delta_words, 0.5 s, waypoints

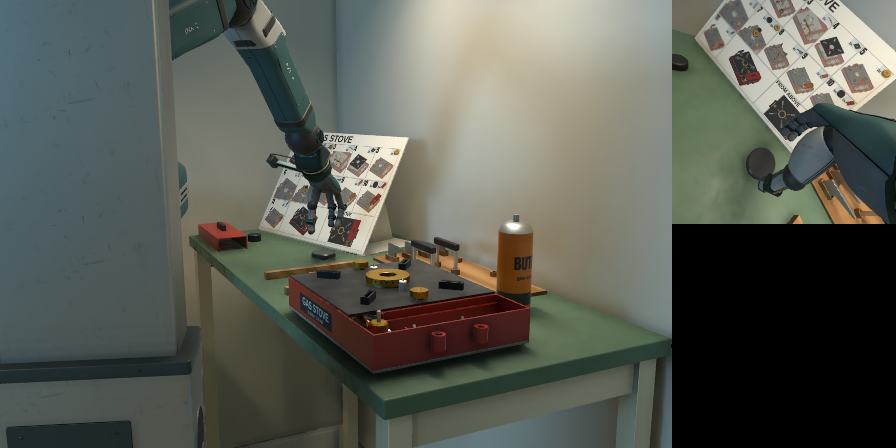R -34 304 1544, -8 100 4, 55 1 84, 72, tips 15 4 124, 21 90 126, 4 90 125. Base. Camera 383, 0 19 98, 100 1 0

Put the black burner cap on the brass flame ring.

R down 60 away 3 tipaway 1 close 1t500500500i500500500m500499500 B500500500
